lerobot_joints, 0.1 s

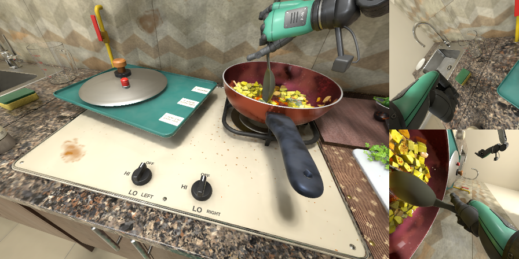R joints 119 55 -86 86 112 -38 -88, 723 -191 194, 88 3 -47, -3 100 0, 0, tips 63 97 78, 23 46 57, 5 45 53, -13 43 49, -29 45 65. L joints 108 55 -48 66 42 -103 36, 617 518 195, -2 0 -100, -71 -70 2, 0, tips 21 -44 81, 18 -48 124, 6 -44 74, -10 -40 66, -22 -38 60. Torso joints 129. Base. Head 0 24. Camera 218 1 304, 76 0 -65, 0 -100 0
{"right_j1.pos": 119.3, "right_j2.pos": 55.0, "right_j3.pos": -86.0, "right_j4.pos": 85.8, "right_j5.pos": 112.0, "right_j6.pos": -38.2, "right_j7.pos": -88.2, "right_grip.pos": 0, "right_thumb_x.pos": 63.2, "right_thumb_y.pos": 96.8, "right_thumb_z.pos": 78.4, "right_index_x.pos": 22.8, "right_index_y.pos": 46.1, "right_index_z.pos": 56.5, "right_middle_x.pos": 4.7, "right_middle_y.pos": 44.5, "right_middle_z.pos": 53.0, "right_ring_x.pos": -12.5, "right_ring_y.pos": 42.6, "right_ring_z.pos": 49.4, "right_little_x.pos": -28.8, "right_little_y.pos": 44.8, "right_little_z.pos": 64.8, "left_j1.pos": 108.3, "left_j2.pos": 54.8, "left_j3.pos": -47.8, "left_j4.pos": 66.2, "left_j5.pos": 42.2, "left_j6.pos": -103.2, "left_j7.pos": 36.0, "left_grip.pos": 0, "left_thumb_x.pos": 21.4, "left_thumb_y.pos": -44.0, "left_thumb_z.pos": 80.6, "left_index_x.pos": 17.7, "left_index_y.pos": -47.6, "left_index_z.pos": 124.5, "left_middle_x.pos": 6.1, "left_middle_y.pos": -43.8, "left_middle_z.pos": 74.4, "left_ring_x.pos": -9.8, "left_ring_y.pos": -40.0, "left_ring_z.pos": 66.1, "left_little_x.pos": -21.8, "left_little_y.pos": -38.5, "left_little_z.pos": 59.8, "t1.pos": 129.3, "forward.pos": 0.0, "left.pos": 0.0, "turn_left.pos": 0.0, "pan.pos": 0.0, "tilt.pos": 24.0}

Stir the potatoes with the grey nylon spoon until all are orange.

{"right_j1.pos": 119.6, "right_j2.pos": 61.2, "right_j3.pos": -85.4, "right_j4.pos": 90.9, "right_j5.pos": 113.7, "right_j6.pos": -39.4, "right_j7.pos": -89.3, "right_grip.pos": 0, "right_thumb_x.pos": 64.1, "right_thumb_y.pos": 95.4, "right_thumb_z.pos": 79.9, "right_index_x.pos": 23.1, "right_index_y.pos": 47.6, "right_index_z.pos": 55.6, "right_middle_x.pos": 4.7, "right_middle_y.pos": 46.2, "right_middle_z.pos": 52.9, "right_ring_x.pos": -12.6, "right_ring_y.pos": 44.0, "right_ring_z.pos": 48.5, "right_little_x.pos": -28.9, "right_little_y.pos": 45.0, "right_little_z.pos": 64.0, "left_j1.pos": 108.4, "left_j2.pos": 54.7, "left_j3.pos": -47.8, "left_j4.pos": 66.1, "left_j5.pos": 42.2, "left_j6.pos": -103.2, "left_j7.pos": 36.0, "left_grip.pos": 0, "left_thumb_x.pos": 21.9, "left_thumb_y.pos": -44.6, "left_thumb_z.pos": 80.9, "left_index_x.pos": 17.1, "left_index_y.pos": -47.2, "left_index_z.pos": 123.9, "left_middle_x.pos": 6.1, "left_middle_y.pos": -43.8, "left_middle_z.pos": 74.3, "left_ring_x.pos": -9.8, "left_ring_y.pos": -40.0, "left_ring_z.pos": 66.0, "left_little_x.pos": -21.8, "left_little_y.pos": -38.5, "left_little_z.pos": 59.7, "t1.pos": 129.0, "forward.pos": 0.1, "left.pos": 0.1, "turn_left.pos": 0.0, "pan.pos": 0.0, "tilt.pos": 24.0}
